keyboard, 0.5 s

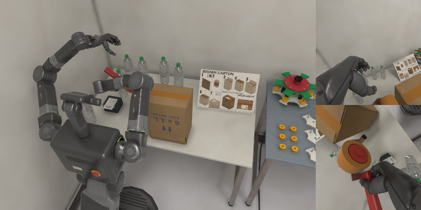R -326 1033 1224, 22 -1 98, 10 100 -1, 9, tips 32 40 122, 19 70 126, 4 57 124, -12 57 120, -27 59 109. L -295 802 1208, 51 85 11, -31 30 -90, 57, tips 15 -11 125, 21 -83 125, 4 -83 125, -12 -84 121, -27 -86 109. Base. Camera 2228, -5 73 68, 100 7 0

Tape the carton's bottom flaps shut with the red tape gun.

R> a4 f67 w1 k6 l20 x8 thumb -7 0 -1 index 0 -2 -1 middle 0 -1 -1 ring 0 -3 1 L> x1
